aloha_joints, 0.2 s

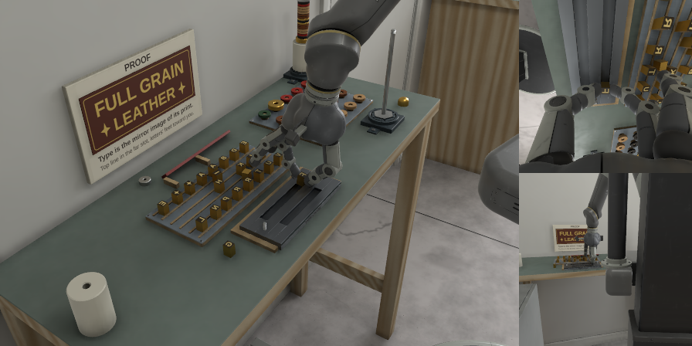R joints -36 20 5 124 -21 31 29, 438 292 43, 18 5 -98, 95 26 18, 11, tips 0 -18 175, 30 95 176, 0 16 177, -30 96 176. Torso joints 802. Base. Camera -170 885 631, 64 -51 -57, -64 -77 -3
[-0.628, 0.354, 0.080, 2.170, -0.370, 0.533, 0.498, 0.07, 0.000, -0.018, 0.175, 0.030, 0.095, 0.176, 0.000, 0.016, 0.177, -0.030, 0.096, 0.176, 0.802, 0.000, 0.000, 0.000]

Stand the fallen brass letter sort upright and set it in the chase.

[-0.596, 0.374, 0.103, 2.136, -0.349, 0.592, 0.439, 0.00, 0.000, -0.010, 0.172, 0.030, 0.095, 0.177, 0.000, 0.002, 0.171, -0.030, 0.095, 0.176, 0.802, 0.000, 0.000, 0.000]
